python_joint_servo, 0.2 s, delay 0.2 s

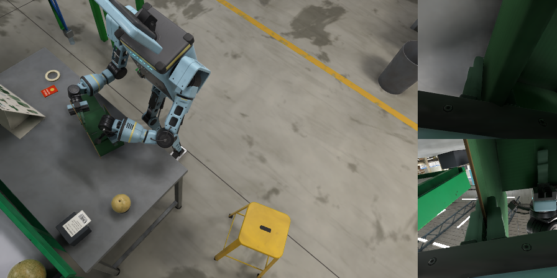R joints 26 8 3 90 87 -70 101, 511 -129 105, 42 90 -11, -91 42 -3, 2. L joints 64 17 -58 93 48 -107 49, 463 85 72, 1 3 -100, -17 -98 -3, 13. Torso joints 480. Base. Camera 772 907 1647, -40 -25 -88, -67 74 9
right.servo_j([0.450, 0.133, 0.050, 1.575, 1.512, -1.217, 1.769])
right.gripper.move(0.002)
left.servo_j([1.120, 0.293, -1.004, 1.627, 0.836, -1.867, 0.847])
left.gripper.move(0.013)
torso.move(0.480)
base.move(0.000, 0.000, 0.000)

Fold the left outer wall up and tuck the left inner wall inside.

right.servo_j([0.462, 0.128, 0.040, 1.573, 1.520, -1.228, 1.751])
right.gripper.move(0.000)
left.servo_j([1.137, 0.286, -1.080, 1.592, 0.808, -1.849, 0.874])
left.gripper.move(0.009)
torso.move(0.479)
